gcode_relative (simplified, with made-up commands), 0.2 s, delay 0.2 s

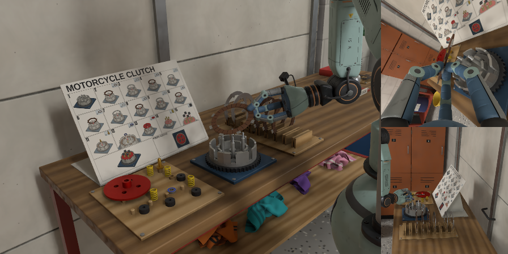R 389 -37 1003, 65 73 -21, -5 -23 -97, 0, tips 0 -8 147, 5 4 146, -2 6 144. Base. Camera -214 694 1334, 72 -59 -37, -65 -75 -6

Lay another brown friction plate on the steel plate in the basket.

G91 G1 X-0.1 Y-0.3 Z-1.1 A0.3 B0.3 C-0.2 S7.6
